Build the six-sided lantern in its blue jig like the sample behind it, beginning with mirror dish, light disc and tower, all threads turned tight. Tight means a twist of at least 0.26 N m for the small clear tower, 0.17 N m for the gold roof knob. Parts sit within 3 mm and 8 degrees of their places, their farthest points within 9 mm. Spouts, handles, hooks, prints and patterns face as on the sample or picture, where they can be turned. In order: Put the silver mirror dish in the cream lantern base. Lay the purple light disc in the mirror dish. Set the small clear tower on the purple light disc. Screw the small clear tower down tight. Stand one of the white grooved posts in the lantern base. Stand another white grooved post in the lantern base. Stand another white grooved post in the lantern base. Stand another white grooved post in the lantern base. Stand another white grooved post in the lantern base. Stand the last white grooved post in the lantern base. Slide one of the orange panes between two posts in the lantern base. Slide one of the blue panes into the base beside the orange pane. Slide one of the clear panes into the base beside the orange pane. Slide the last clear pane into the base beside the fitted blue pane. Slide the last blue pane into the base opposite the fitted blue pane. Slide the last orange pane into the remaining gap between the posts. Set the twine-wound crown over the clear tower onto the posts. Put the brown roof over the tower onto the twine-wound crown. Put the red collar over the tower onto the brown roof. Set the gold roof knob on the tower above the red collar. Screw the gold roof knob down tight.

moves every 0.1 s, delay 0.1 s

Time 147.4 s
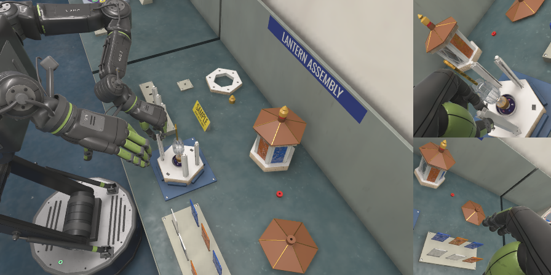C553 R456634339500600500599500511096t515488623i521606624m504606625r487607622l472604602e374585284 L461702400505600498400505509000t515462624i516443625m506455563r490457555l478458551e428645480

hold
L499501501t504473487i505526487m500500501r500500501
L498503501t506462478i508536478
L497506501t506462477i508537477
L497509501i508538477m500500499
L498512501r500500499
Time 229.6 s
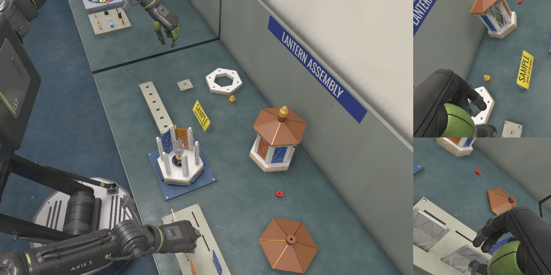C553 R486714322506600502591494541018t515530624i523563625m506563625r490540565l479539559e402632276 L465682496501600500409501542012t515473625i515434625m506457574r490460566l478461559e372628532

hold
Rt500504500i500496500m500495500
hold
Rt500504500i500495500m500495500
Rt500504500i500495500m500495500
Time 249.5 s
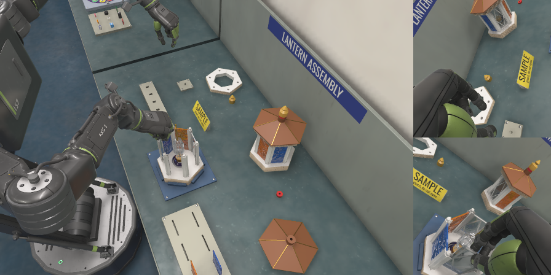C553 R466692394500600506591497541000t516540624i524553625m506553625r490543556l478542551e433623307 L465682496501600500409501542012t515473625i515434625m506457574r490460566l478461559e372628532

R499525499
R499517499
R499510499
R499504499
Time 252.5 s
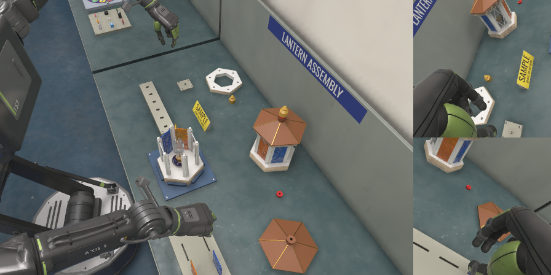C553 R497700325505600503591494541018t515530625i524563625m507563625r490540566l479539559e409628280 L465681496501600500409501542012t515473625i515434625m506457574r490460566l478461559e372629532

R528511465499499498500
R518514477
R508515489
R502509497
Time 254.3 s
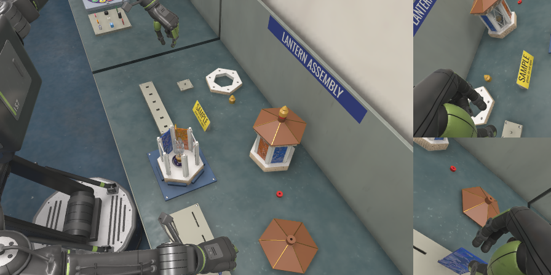C553 R509711311506600503590493542018t515530625i524563625m507563625r490540566l479539559e415638285 L465681496501600500409501542012t515473625i515434625m506457574r490460566l478461559e372629532

R499506500
R499501500
hold
hold
Rt500506500i500495500m500495500
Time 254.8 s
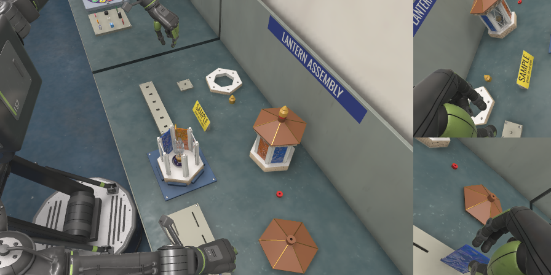C553 R509714311506600503590493542018t515530625i524563625m507563625r490540566l479539559e416640286 L465681496501600500409501542012t515473625i515434625m506457574r490460566l478461559e372629532

hold
Rt500506500i500495500m500495500
Rt500505500i500495500m500495500
Rt500505500i500495500m500495500
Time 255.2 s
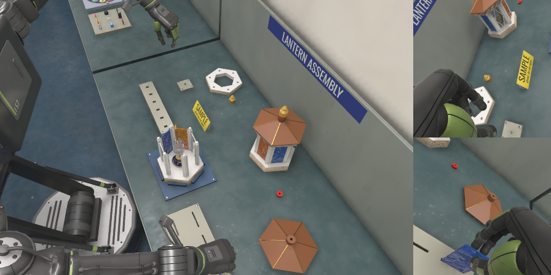C553 R509714311506600503590493542006t515536625i524557625m507558625r490540566l479539559e416640285 L465681496501600500409501542012t515473625i515434625m506457574r490460566l478461559e372629532

Rt500505500i500494500m500495500
R499497500t500502499i499499499m500499499
R499490500t500508497i499497498m499497498r500500498l500500499e500492500
R499481500500501500500t501513495i498495498m499495497r500500497l500500497
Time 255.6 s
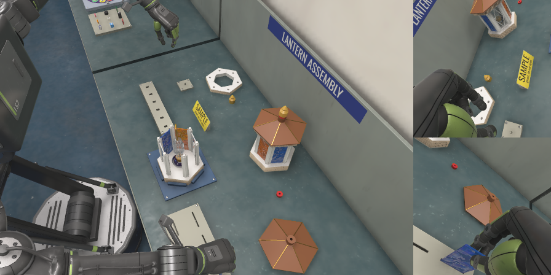C553 R509713311506600503590493542000t515539625i524554626m507554625r490540566l479539559e416639285 L465681496501600500409501542012t515473625i515434625m506457574r490460566l478461559e372629532

R500473501500503500500t501514495i498494498m499494497
R499470505500506500500i498493497m500493497r500500497l501500497
R501466516500511500500t502514495r500500497
R504465528500515501500r500500497l501501498e505474507
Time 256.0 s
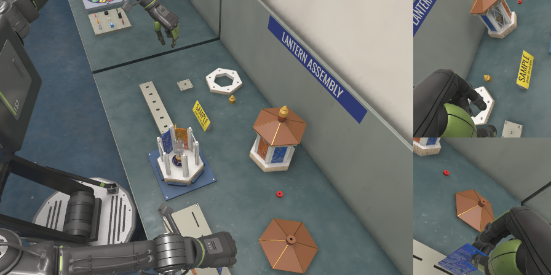C553 R509702312506600502593493535000t515540624i523554625m506554625r490540562l479539556e414633284 L465681495501600500409501542012t515473625i515434625m506457574r490460566l478461559e372629532

R506469540500517501500r500500497l500500498e513479514
R504477547500517500500e517481519
R499480549500516500500r500501497l500500498e517488519
R493480548500516500500e516491519
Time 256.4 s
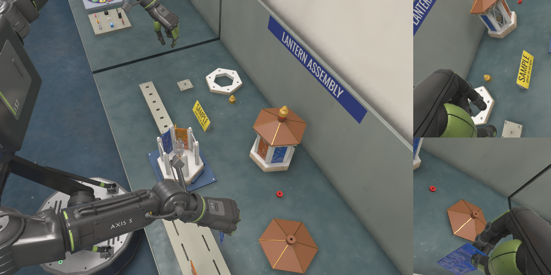C553 R512690330506600500599494512000t515541624i523554625m507554625r490540559l479539553e419623289 L465682496500600500409501542012t515473625i515434625m506457574r490460566l478461559e372629532

R487481547500517500500
R483480547500517500500t501513495i499493498r499501499l500501499
R481480547501516500500
R480481546501516501500e517483532
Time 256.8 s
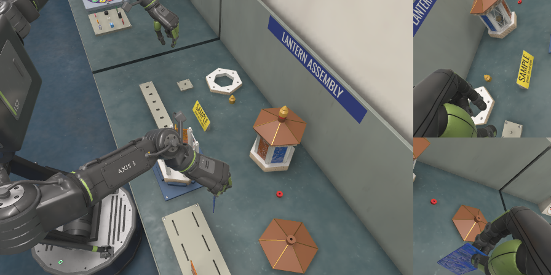C553 R506682351507600498599493487000t515541624i523554625m507554625r490541557l479540552e426618298 L465681496501600500409501542012t515473625i515434625m506457574r490460566l478461559e372629532

R479481545500516501500r500501499l500501499e517482537
R479481545500516501500e516484540
R479481545501516501500e515486543
R479481544500516501500e513487546
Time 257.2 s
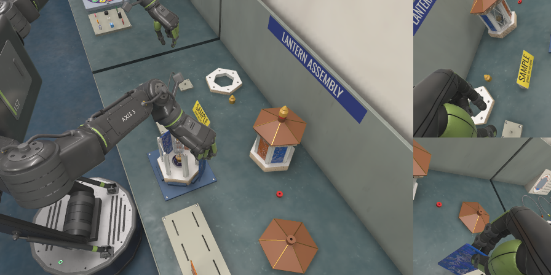C553 R498674371505600498593494464000t515540624i524554625m507554625r490542556l478541551e433611313 L465682496501600500409501542012t515473625i515434625m506457574r490460566l478461559e372629532

R480484543500516501500e511490549
R481489540500515500500e508494547
R487499527500511500500e506500534
R493509512500506500500e505506519
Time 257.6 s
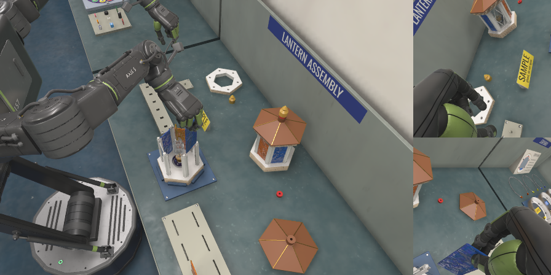C553 R489668390505600497582494443000t515540624i524553625m507554625r490542556l478542551e438606333 L465682496501600499409501542012t515473625i515434625m506457574r490460566l478461559e372629532

R498508502501503500500e503505508
hold
R499499498
hold
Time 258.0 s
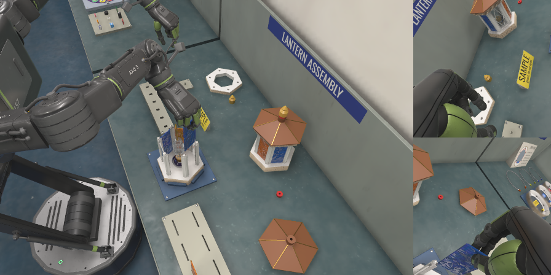C553 R489671392504600497580495440000t515540624i524553625m507554625r490542556l478542551e439607338 L465682496501600500409501542012t515473625i515434625m506457574r490460566l478461559e372628532

hold
hold
hold
R499499497
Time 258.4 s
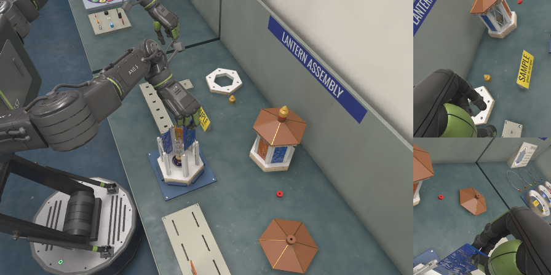C553 R489671392504600497580495440000t515540624i524553625m507554625r490542556l478542551e439607337 L465682496501600499409501542012t515473625i515434625m506457574r490460566l478461559e372628532

hold
R499499498
hold
hold
R499503499499501498500
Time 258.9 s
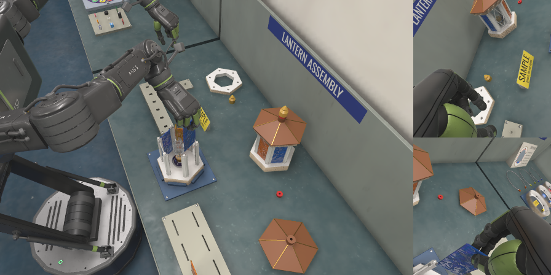C553 R489671392504600497580495440000t515540624i524553625m507554625r490542556l478542551e439607337 L465682496501600500409501542012t515473625i515434625m506457574r490460566l478461559e372628532

R498506500498501497500
R498505500499501498500
hold
hold
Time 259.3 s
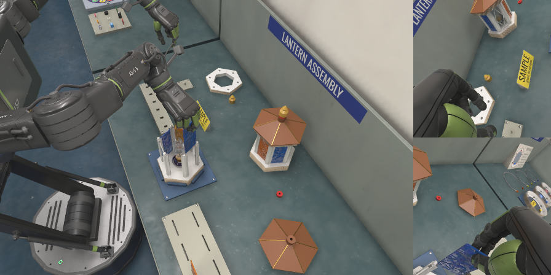C553 R489673392507600496579492439000t515540624i524553625m507554625r490542556l478542551e439608338 L465682496501600499409501542012t515473625i515434625m506457574r490460566l478461559e372628532

hold
R498502498
R498505498
R499506498
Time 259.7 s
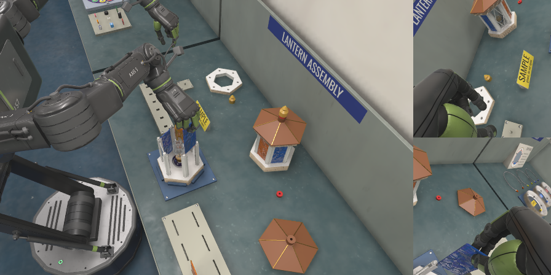C553 R488674392507600496579492439000t515540624i524554625m507554625r490542556l478542551e440608338 L465682496501600500409501542012t515473625i515434625m506457574r490460566l478461559e372628532

R499505498
R499503499
hold
hold
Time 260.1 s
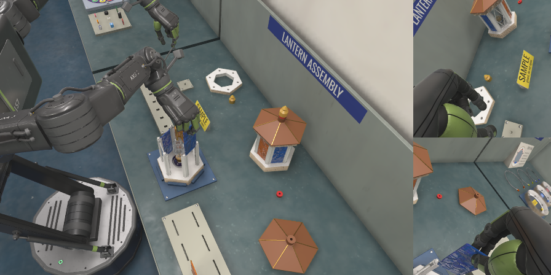C553 R488677392507600496579492439000t515540624i524554625m507554625r490542556l478542551e440610338 L465682496501600500409501542012t515473625i515434625m506457574r490460566l478461559e372628532

hold
R499509498
R499520498
R500528498502500503500
R501532498505500506500e504517499
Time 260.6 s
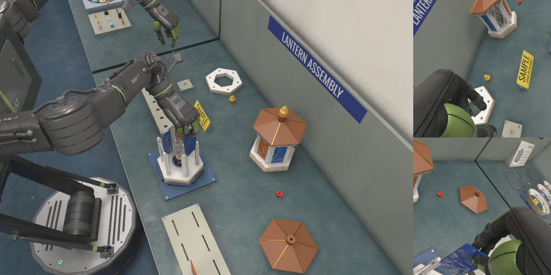C553 R488681391507600496579492439000t515540624i524553625m507554625r490542556l478542551e441612339 L465682496501600500409501542012t515473625i515434625m506457574r490460566l478461559e372628532

R501535497507500508500
R501535498507500509500
R500531498505500506500
R499526498
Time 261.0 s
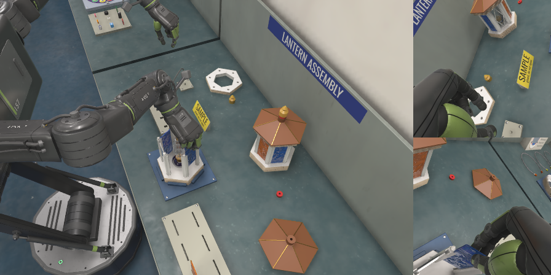C553 R489696392495600504579506439000t515540624i524553625m507554625r490542556l478542551e443621337 L465682496501600500409501542012t515473625i515434625m506457574r490460566l478461559e372629532

R499517499
R499510500
R499504499
hold
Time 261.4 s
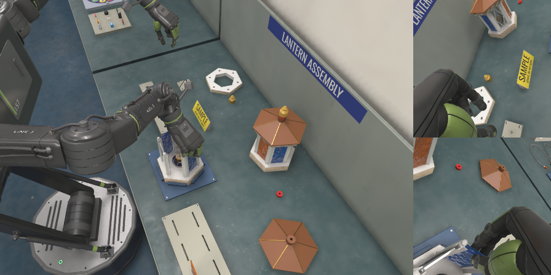C553 R489705392493600506579509439000t515540624i524553625m507553625r490542556l478542551e443627337 L465682496501600500409501542012t515473625i515434625m506457574r490460566l478461559e372629532

hold
Rt501507498i499497499m499497499
Rt499500500i500499500m500499500
R499499499500499500500t500498500i500502500m500502500
R499498499t500496500i500504500m500504500
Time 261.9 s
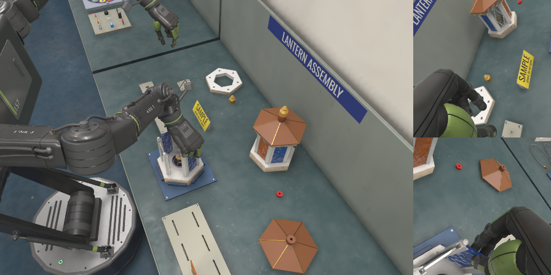C553 R489705392494600506579509439000t515538625i524554626m507554625r490542556l478542551e443627337 L465682496501600500409501542012t515473625i515434625m506457574r490460566l478461559e372629532

R499491499500500500500t500492500i501510500m500510500r500499502l500499501
R500483497i500509500r500497503l501497503
R503482487500495499500i500505500m500505500r500499506l501498505e497487487
R506485475500490499500r500499504e494486474
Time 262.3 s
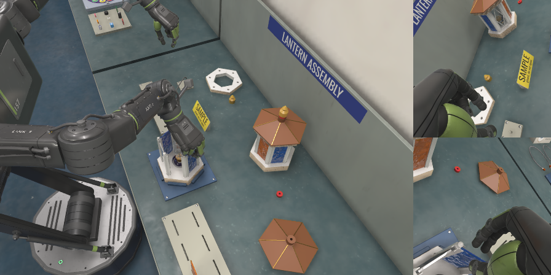C553 R489701391494600506580509440017t515531625i524563625m507563625r490540559l479539553e443625336 L465682496501600499409501542012t515473625i515434625m506457574r490460566l478461559e372629532

R510489462499486498500r500500503l500500502e491490463
R512493454499485498500r500500502l500500502e488496456
R513496451499485498500r500500502e485499455
R513497450499484498500r500500502e482498457
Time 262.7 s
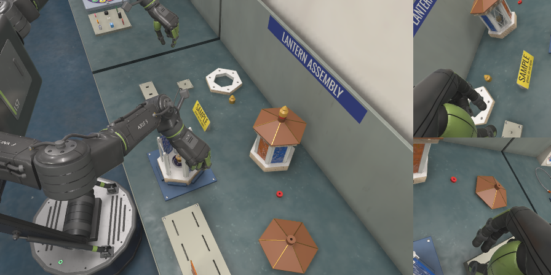C553 R494697374495600503591505458018t515530625i524563625m506563625r490540563l478539557e439621321 L465681496501600499409501542012t515473625i515434625m506457574r490460566l478461559e372629532

R511498451499484498500r500500502l501500502e480500459
R509497451500485498500r500500502e478501461
R506497450500485497500l500500502
R502498449500484497500
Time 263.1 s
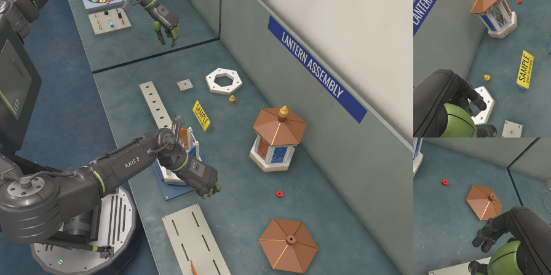C553 R499696352498600501598502480018t515530625i524563625m506563625r490540565l479539559e430620302 L465682496501600499409501542012t515473625i515434625m506457574r490460566l478461559e372629532

R498498449500484498500
R496498448500485498500
R493498449499485497500e466511469
R492498450499484497500e467513473
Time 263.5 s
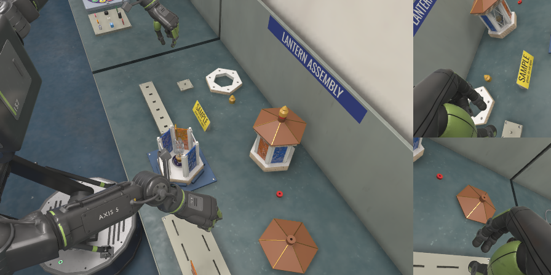C553 R499696329501600500600499504018t515530625i524563625m506563625r490540566l478539560e416624286 L465681496501600500409501542012t515473625i515434625m506457574r490460566l478461559e372629532

R491501452500484498500e471512479
R492506455500484498500e476508485
R493515463500483498500
R495521474500484497500
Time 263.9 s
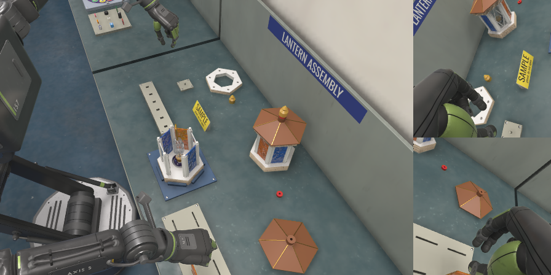C553 R495698309504600501596495528018t515530625i524563625m506563625r490540566l478539560e402628276 L465682495501600500409501542012t515473625i515434625m506457574r490460566l478461559e372629532

R497523485500489498500
R498519495500494499500
R499511500
hold
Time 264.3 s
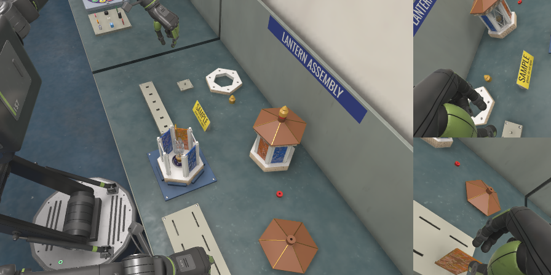C553 R494707303506600503591493541018t515530625i524563625m506563625r490540566l478539560e401633275 L465681495501600500409501542012t515473625i515434625m506457574r490460566l478461559e372629532

hold
hold
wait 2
R499498502
hold
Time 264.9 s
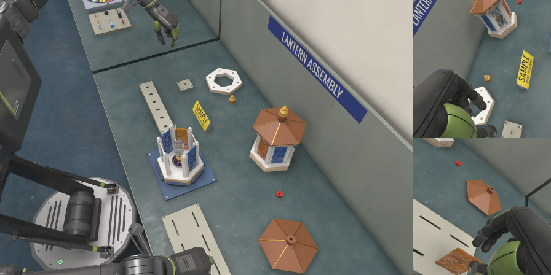C553 R494708303506600502591493541018t515530625i524563625m506563625r490540566l478539560e401634275 L465681495501600500409501542012t515473625i515434625m506457574r490460566l478461559e372629532

hold
hold
R499506500
R499512500
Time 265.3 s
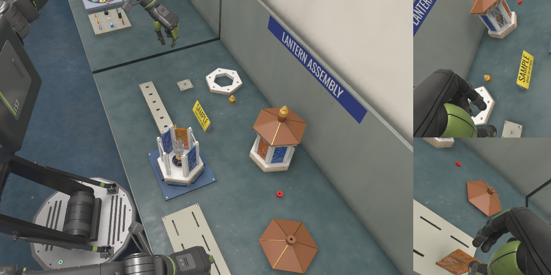C553 R494707304506600502591493542018t515530625i524563625m506563625r490540566l478539560e401634276 L465681496501600500409501542012t515473625i515434625m506457574r490460566l478461559e372629532

R500513500
R499511500
R499507500
hold
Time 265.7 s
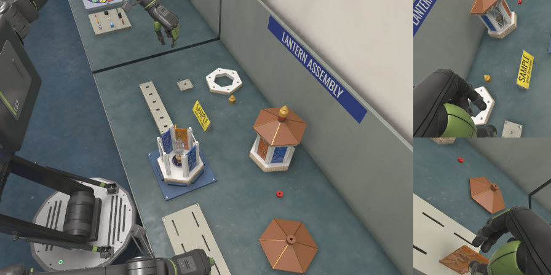C553 R495713304506600503591493541018t515530625i524563625m506563625r490540566l478539560e403636276 L465682496501600500409501542012t515473625i515434625m506457574r490460566l478461559e372629532

hold
hold
Rt500506500i500495500m500495500
hold
Rt500506500i500494500m500495500
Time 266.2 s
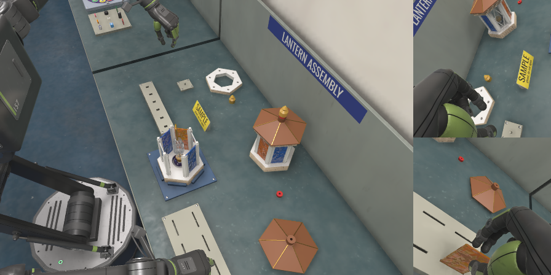C553 R495714304506600503591493541013t515533625i524561626m506561625r490540566l478539560e403636277 L465681496501600500409501542012t515473625i515434625m506457574r490460566l478461559e372629532

Rt500506500i500494500m500495500
Rt500506500i500494500m500495500
Rt500506500i500494500m500495500
R499494501t500503499i500498499m500499499
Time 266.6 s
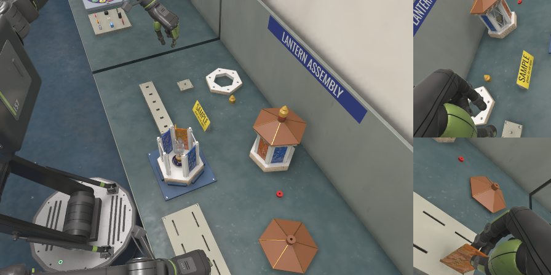C553 R495714304506600503591493541001t515539625i524554626m507555626r490540566l478539560e403636277 L465681496501600500409501542012t515473625i515434625m506457574r490460566l478461559e372629532

R499486501t501508497i499496498m500498498r500500499l501500499
R498479502500498500500t501514494i498494497m499496497r500500497l501500497
R497475506500496500500t502516494i498492497m499494497
R495474516500493500500r500500497l501500497e498491499 Le500500500
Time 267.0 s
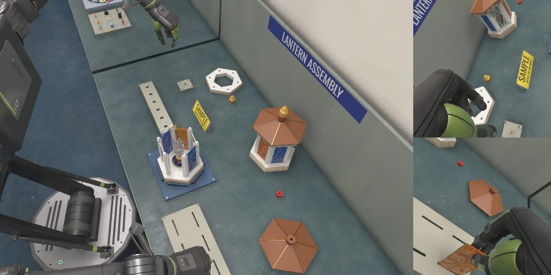C553 R494708304506600502590493543000t515541624i524554626m506555625r490540564l479539558e401635276 L465681495501600500409501542012t515473625i515434625m506457574r490460566l478461559e372629532

R493474530500488500500m500493497r500500497l501500497e501490501
R491475541500485500500r500500497
R489477545500485500500r500500497l500500498
R488478545500485500500
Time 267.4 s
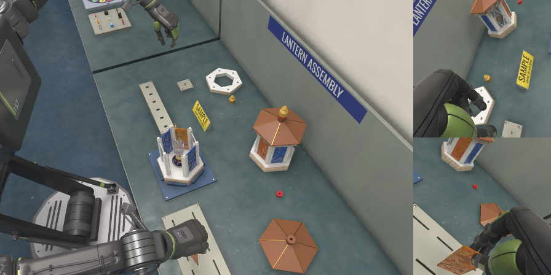C553 R491697319506600503580493559000t515541624i525553626m507555625r490540560l479539554e401631276 L465682496501600500409501542012t515473625i515434625m506457574r490460566l478461559e372629532

R488478545500485500500r500501497l500501498
R489478545500485500500e514492509
R489478545501485500500e516489511
R489478545501485500500r499501499l500501499
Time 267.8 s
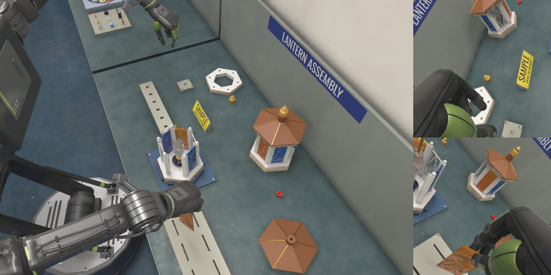C553 R487688338505600504565494576000t515541624i525553626m507555625r491541557l479540552e405628278 L465682496501600500409501542012t515473625i515434625m506457574r490460566l478461559e372629532

R488478546500485500500
R488478545500485500500
R489478545500485501500r500501499l500501499
R489478545500485500500e521488521
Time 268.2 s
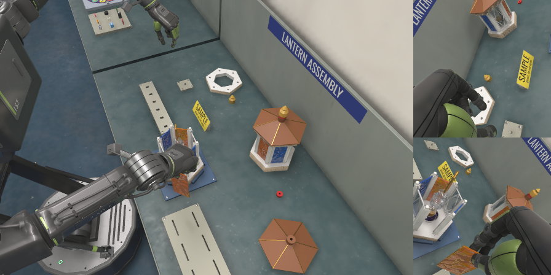C553 R482679359504600505546494589000t515541624i525553626m507555625r490541557l479541551e413624284 L465682496501600500409501542012t515473625i515434625m506457574r490460566l478461559e372629532

R489478545501485500500e521487523
R489480544501485500500
R489483543500484500500
R491492533500487500500
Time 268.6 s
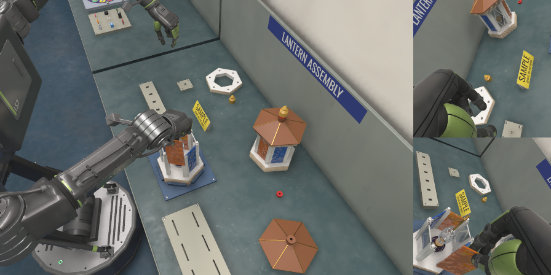C553 R478670379503600506524494597000t515541624i525553626m507555625r490542556l478542551e422620293 L465681496501600500409501542012t515473625i515434625m506457574r490460566l478461559e372629532

R495504518501492500500
R498508506501496500500
R498505500
hold
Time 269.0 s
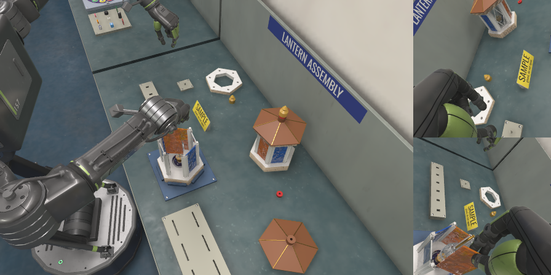C553 R476671387502600506512494599000t515541624i525553626m507555625r490542556l478542551e428621300 L465682496501600500409501542012t515473625i515434625m506457574r490460566l478461559e372629532

hold
hold
hold
Rt503514495i497492496r500501500
R500499498
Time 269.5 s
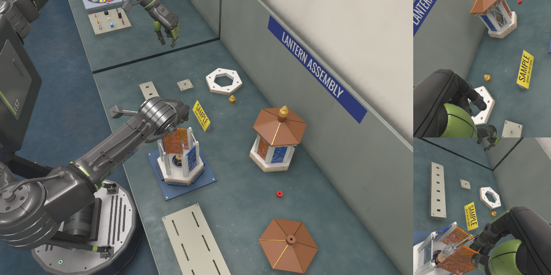C553 R476671387502600506513494599000t515541624i525553626m507555625r490542556l478542551e428621300 L465682496501600500409501542012t515473625i515434625m506457574r490460566l478461559e372629532

hold
R499499498
hold
hold
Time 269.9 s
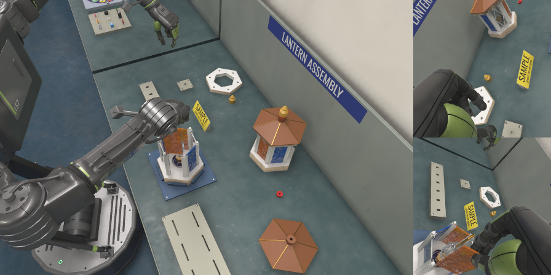C553 R476671386502600506513494599000t515541624i523553625m507555625r490543556l478542551e428621300 L465682496501600500409501542012t515473625i515434625m506457574r490460566l478461559e372629532

R500502499500503500500
R501505499500506500500
R500507499500505500500e499496500
R499507499e500500500
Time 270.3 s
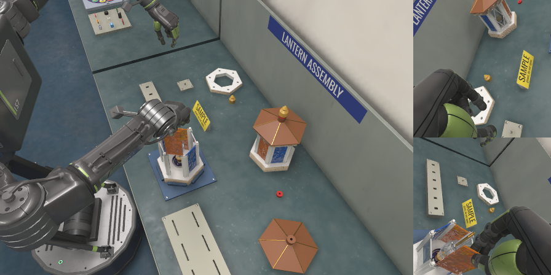C553 R477673386502600506518494598000t515541624i523553625m507555625r490543556l478542551e428621299 L465682496501600500409501542012t515473625i515434625m506457574r490460566l478461559e372629532

R499506499e501504500
R499507499e501502501
Re501502501
hold
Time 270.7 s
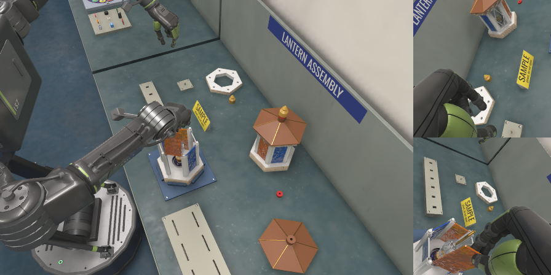C553 R477675386503600507519493598000t514541624i523553625m507555625r490543556l478542551e428621299 L465682496501600500409501542012t515473625i515434625m506457574r490460566l478461559e372629532

hold
hold
R497502498
R497499498
R498496499
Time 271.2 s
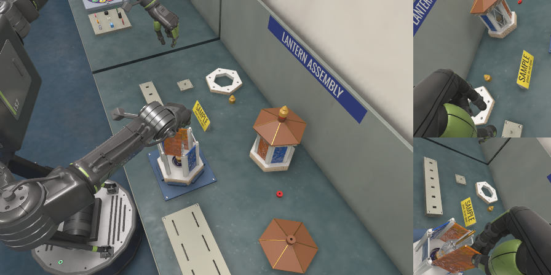C553 R477674386502600506519493598000t514541624i523553625m507555625r490543556l478542551e428621299 L465682496501600500409501542012t515473625i515434625m506457574r490460566l478461559e372629532

R498494499
R499494499
hold
hold
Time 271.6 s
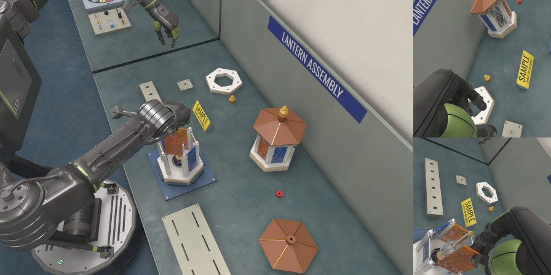C553 R477673386502600506519494598000t515541624i523553625m507555625r490543556l478542551e427620299 L465682496501600500409501542012t515473625i515434625m506457574r490460566l478461559e372629532

hold
R498499499500500498500t504514495i499493498m499493496
R497499499499500497500
hold
